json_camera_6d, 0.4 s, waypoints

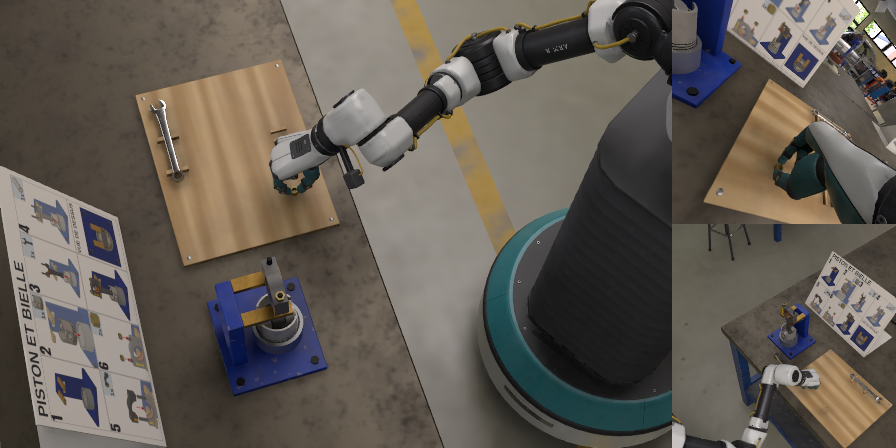R -73 -62 1959, -3 44 90, -99 12 -9, 2, tips 15 35 124, 16 59 125, 6 45 66, -9 40 58, -21 39 53. Base. Camera 1751, 3 -44 -90
{"arm": {"position": [-0.073, -0.062, 1.959], "rotation": [0.145, 0.889, -0.434, -0.989, 0.117, -0.090], "gripper": 0.002, "thumb": [0.015, 0.035, 0.124], "index": [0.016, 0.059, 0.125], "middle": [0.006, 0.045, 0.066], "ring": [-0.009, 0.040, 0.058], "little": [-0.021, 0.039, 0.053]}, "base": [0.000, 0.000, 0.000]}

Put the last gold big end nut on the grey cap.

{"arm": {"position": [-0.072, -0.066, 1.905], "rotation": [0.153, 0.889, -0.432, -0.988, 0.124, -0.093], "gripper": 0.000, "thumb": [0.016, 0.042, 0.122], "index": [0.017, 0.051, 0.123], "middle": [0.006, 0.045, 0.063], "ring": [-0.010, 0.042, 0.056], "little": [-0.021, 0.041, 0.052]}, "base": [0.000, 0.000, 0.000]}
